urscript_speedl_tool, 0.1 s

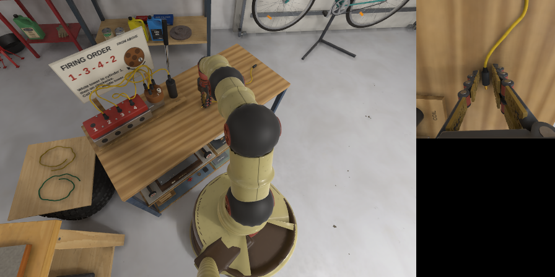R -14 932 755, -2 100 -2, 70 0 -72, 26. Base. Camera 959, 0 88 47, 100 0 0

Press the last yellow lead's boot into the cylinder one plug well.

speedl(in_tool([0.002, -0.003, 0.015, 0.00, 0.00, 0.00]), a=5)
rq_move(204)
set_base([0.000, 0.000, 0.00])
